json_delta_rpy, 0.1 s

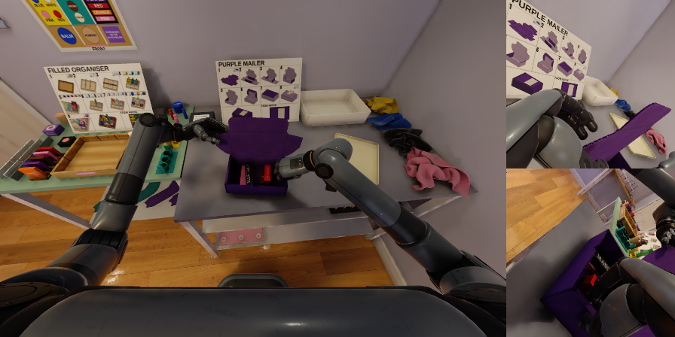R 485 -121 62, 33 0 -94, 2 100 0, 3, tips 18 36 123, 24 55 124, 6 56 124, -13 55 120. L 587 112 177, -35 -89 -30, -93 36 0, 38, tips 17 -20 123, 26 -74 124, 6 -74 124, -15 -74 121. Base. Head 0 53. Camera 125 0 591, 61 0 -80, 0 -100 0

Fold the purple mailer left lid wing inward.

{"right": {"grip": 0.00}, "left": {"position": {"x": -0.8, "y": -9.9, "z": -0.1}}}
